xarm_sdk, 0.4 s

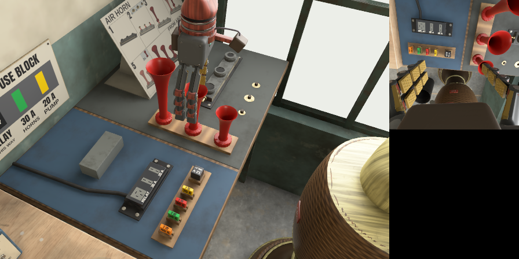R 519 -32 275, 1 -1 -100, -6 -100 1, 116. Base. Camera 413 492 762, 13 -66 -74, -97 -22 3
arm.set_servo_cartesian([518.8, -31.5, 275.2, 179.6, -0.4, -3.2])
arm.set_gripper_position(746)
base.move(0.0, 0.0, 0.0)

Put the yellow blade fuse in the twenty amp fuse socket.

arm.set_servo_cartesian([510.2, 38.4, 198.8, 179.9, -0.3, -7.9])
arm.set_gripper_position(372)
base.move(0.3, 0.0, 0.0)
